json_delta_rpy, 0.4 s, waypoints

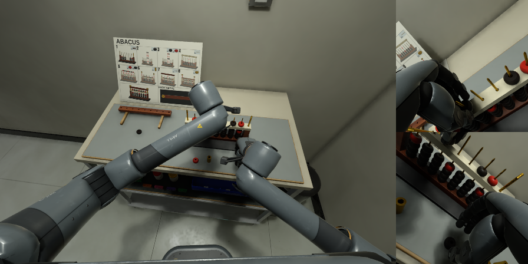R 444 -166 61, 1 -1 -100, 99 -15 1, 34, tips 17 21 123, 26 72 125, 6 72 125, -13 40 66. L 577 -62 138, 0 0 -100, -99 15 0, 16, tips 17 -29 124, 25 -63 125, 6 -59 125, -13 -41 61. Camera 125 -2 634, 61 -2 -79, -3 -100 0

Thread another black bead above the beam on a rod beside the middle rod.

{"right": {"position": {"x": 0.3, "y": -0.2, "z": -22.2}, "rotation": {"roll": 0.0, "pitch": -0.2, "yaw": 0.1}, "grip": 0.22, "thumb": {"thumb_x": -0.9, "thumb_y": 5.8, "thumb_z": 0.0}, "index": {"index_x": -1.3, "index_y": -8.7, "index_z": 0.1}, "middle": {"middle_x": 0.0, "middle_y": -8.7, "middle_z": 0.1}, "ring": {"ring_x": 0.0, "ring_y": 0.0, "ring_z": -0.4}}, "left": {"position": {"x": -0.1, "y": 0.7, "z": 9.8}, "rotation": {"roll": 0.3, "pitch": -0.2, "yaw": -0.9}, "grip": 0.20, "thumb": {"thumb_x": 0.4, "thumb_y": 2.1, "thumb_z": 0.0}, "index": {"index_x": 0.0, "index_y": -1.0, "index_z": 0.0}, "middle": {"middle_x": 0.0, "middle_y": -1.2, "middle_z": 0.0}, "ring": {"ring_x": 0.2, "ring_y": 1.0, "ring_z": 1.2}}}
